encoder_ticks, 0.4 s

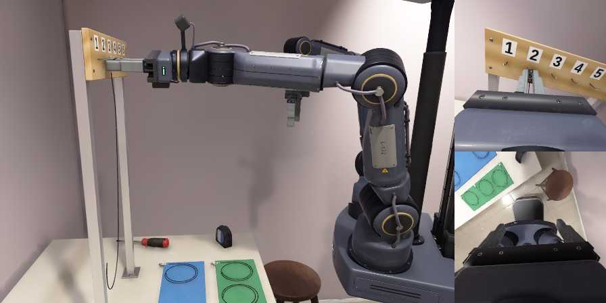R joints -35 13 11 82 -16 101 46, 336 -55 1233, 0 0 -100, 0 -100 0, 110. L joints 18 11 17 74 -105 22 91, 639 446 1399, 91 42 0, 42 -89 19, 10. Torso joints 524. Camera 175 1049 1395, 32 -92 -24, -94 -34 1
1648,2190,2178,2978,1862,3192,2568,110,2252,2178,2240,2895,857,2301,3086,10,524

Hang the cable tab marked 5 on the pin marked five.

1648,2190,2178,2978,1862,3192,2568,110,2250,2176,2254,2864,1056,2330,2888,7,524
